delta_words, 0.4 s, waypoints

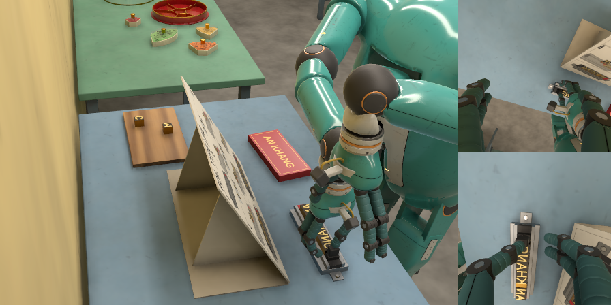R 217 768 805, 1 100 1, -93 2 -37, 28, tips 0 -23 146, 12 22 147, -12 23 147. L 202 582 662, 0 100 0, -50 0 87, 126, tips 0 75 145, 12 -74 147, -12 -74 147. Base. Camera 836, 2 57 82, 100 -3 0

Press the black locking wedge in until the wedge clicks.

R left 3 down 10 near 1 tipaway 0 close 1t500500500i500500501m500500500 L right 0 B500500500
